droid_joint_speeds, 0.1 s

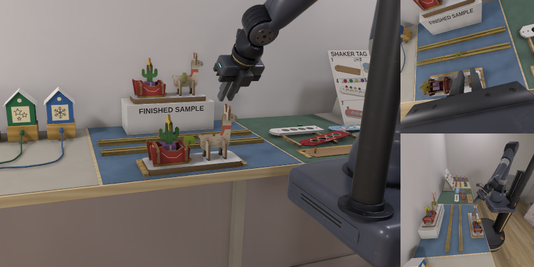R joints -46 13 117 130 -29 81, 391 227 180, 59 7 -80, 10 -99 -2, 16. Torso joints 534. Base. Camera -540 629 371, 90 -32 -28, -33 -94 3

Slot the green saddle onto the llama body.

[0.33, 0.12, 0.10, -1.02, 0.70, 0.29, 0.85, 0.000, 0.000, 0.000, 0.00]
